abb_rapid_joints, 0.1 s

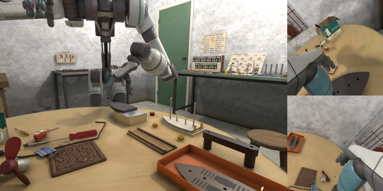R joints 82 58 -52 131 -126 93 -119, 612 -212 422, 0 0 -100, 100 0 0, 119, tips 21 -14 152, 30 130 154, 6 130 155. L joints 17 32 -29 136 39 -79 -17, 388 45 120, -1 0 -100, -43 90 1, 108, tips 22 6 153, 30 -122 155, 6 -122 154. Torso joints 503. Base. Camera 1236 -54 291, -95 25 -21, 25 97 0
T_ROB_R: MoveAbsJ [81.6,58.3,-52.3,130.9,-126.3,92.6,-119.4], vmax, fine, tool0;
T_ROB_R: g_MoveTo 119.0;
T_ROB_R: Set_thumb [21.3,-13.6,151.9];
T_ROB_R: Set_index [30.0,129.6,153.6];
T_ROB_R: Set_middle [5.7,130.3,154.5];
T_ROB_L: MoveAbsJ [16.6,31.5,-28.7,135.9,39.2,-78.7,-16.8], vmax, fine, tool0;
T_ROB_L: g_MoveTo 107.9;
T_ROB_L: Set_thumb [21.5,6.0,153.2];
T_ROB_L: Set_index [29.9,-122.3,154.6];
T_ROB_L: Set_middle [5.7,-122.1,154.2];
Set_torso [503.0];
Set_base [0.0,0.0,0.0];

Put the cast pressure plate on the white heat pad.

T_ROB_R: Set_index [30.0,129.5,153.6];
T_ROB_R: Set_middle [5.7,130.2,154.5];
T_ROB_L: MoveAbsJ [15.9,31.6,-28.7,135.3,38.6,-77.7,-17.0], vmax, fine, tool0;
T_ROB_L: g_MoveTo 108.4;
T_ROB_L: Set_thumb [21.6,6.7,153.2];
T_ROB_L: Set_index [29.8,-122.7,154.6];
T_ROB_L: Set_middle [5.7,-122.3,154.2];
Set_base [-0.1,0.0,0.0];
